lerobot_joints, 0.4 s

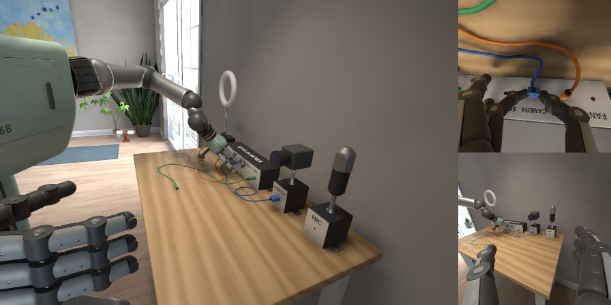R joints -15 37 46 139 -65 24 155, 421 -233 274, 56 82 -7, 83 -56 4, 126, tips 0 -75 145, 23 74 147, 0 74 147, -23 74 147. L joints 105 85 -122 119 -46 -39 46, 537 481 49, 61 25 -76, -41 91 -3, 13, tips 0 15 143, 23 -78 145, 0 -16 146, -23 -78 145. Torso joints 656. Base. Camera 581 -414 426, -6 93 -35, 99 9 6
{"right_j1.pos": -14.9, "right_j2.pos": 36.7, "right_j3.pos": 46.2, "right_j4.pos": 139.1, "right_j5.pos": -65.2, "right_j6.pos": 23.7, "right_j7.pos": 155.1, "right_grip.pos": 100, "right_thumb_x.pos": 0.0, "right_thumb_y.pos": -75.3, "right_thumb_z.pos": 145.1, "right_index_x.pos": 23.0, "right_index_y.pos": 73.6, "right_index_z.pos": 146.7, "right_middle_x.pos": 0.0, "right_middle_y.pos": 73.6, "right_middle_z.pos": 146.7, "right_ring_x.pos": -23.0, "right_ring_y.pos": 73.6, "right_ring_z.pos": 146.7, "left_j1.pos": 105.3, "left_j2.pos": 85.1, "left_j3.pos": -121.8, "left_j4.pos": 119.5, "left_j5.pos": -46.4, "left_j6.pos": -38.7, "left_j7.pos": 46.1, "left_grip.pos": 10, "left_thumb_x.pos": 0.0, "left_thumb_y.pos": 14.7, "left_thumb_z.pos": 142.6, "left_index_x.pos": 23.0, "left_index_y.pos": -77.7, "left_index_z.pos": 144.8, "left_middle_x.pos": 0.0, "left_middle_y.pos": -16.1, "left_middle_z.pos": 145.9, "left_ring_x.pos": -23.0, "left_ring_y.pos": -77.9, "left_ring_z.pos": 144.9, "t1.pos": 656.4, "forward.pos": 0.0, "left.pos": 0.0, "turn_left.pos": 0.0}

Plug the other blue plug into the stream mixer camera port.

{"right_j1.pos": -15.1, "right_j2.pos": 36.6, "right_j3.pos": 46.6, "right_j4.pos": 139.3, "right_j5.pos": -65.2, "right_j6.pos": 23.9, "right_j7.pos": 155.1, "right_grip.pos": 100, "right_thumb_x.pos": 0.0, "right_thumb_y.pos": -75.3, "right_thumb_z.pos": 145.1, "right_index_x.pos": 23.0, "right_index_y.pos": 73.6, "right_index_z.pos": 146.8, "right_middle_x.pos": 0.0, "right_middle_y.pos": 73.6, "right_middle_z.pos": 146.8, "right_ring_x.pos": -23.0, "right_ring_y.pos": 73.6, "right_ring_z.pos": 146.8, "left_j1.pos": 105.3, "left_j2.pos": 85.4, "left_j3.pos": -121.5, "left_j4.pos": 120.5, "left_j5.pos": -46.7, "left_j6.pos": -39.4, "left_j7.pos": 46.7, "left_grip.pos": 0, "left_thumb_x.pos": 0.0, "left_thumb_y.pos": -5.2, "left_thumb_z.pos": 133.7, "left_index_x.pos": 23.0, "left_index_y.pos": -77.6, "left_index_z.pos": 144.9, "left_middle_x.pos": 0.0, "left_middle_y.pos": 16.0, "left_middle_z.pos": 129.0, "left_ring_x.pos": -23.0, "left_ring_y.pos": -78.3, "left_ring_z.pos": 144.7, "t1.pos": 656.5, "forward.pos": 0.0, "left.pos": 0.0, "turn_left.pos": 0.0}
